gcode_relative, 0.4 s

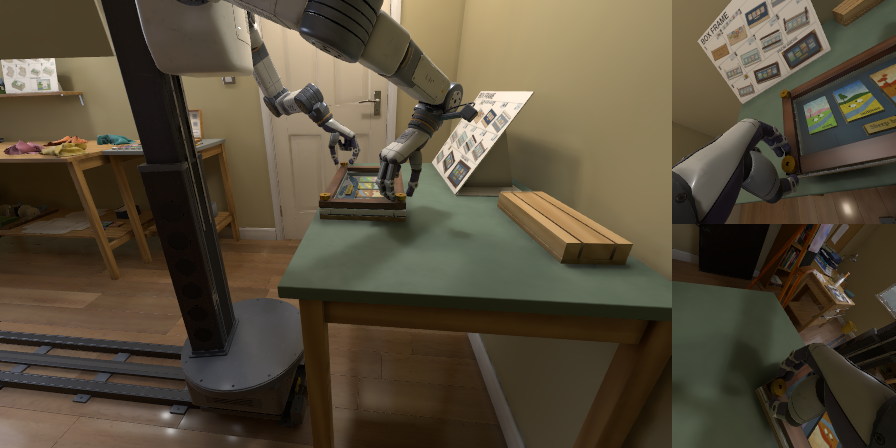R 481 -240 865, 0 1 -100, -93 -37 -1, 34, tips 15 22 124, 23 71 125, 7 72 126, -10 40 66, -22 39 59. L 384 132 867, 0 -1 -100, -100 -9 0, 35, tips 15 -22 124, 23 -72 125, 7 -72 125, -10 -40 66, -22 -39 60. Base. Camera 302 -887 1078, 4 92 -40, 100 -6 -3

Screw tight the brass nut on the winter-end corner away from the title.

T1 G91 G1 X-0.1 Y0.3 Z-0.7 A0.0 B0.3 C6.7 S34.7
T2 G91 G1 X-1.2 Y-0.2 Z-2.9 A0.2 B-0.3 C27.1 S34.9
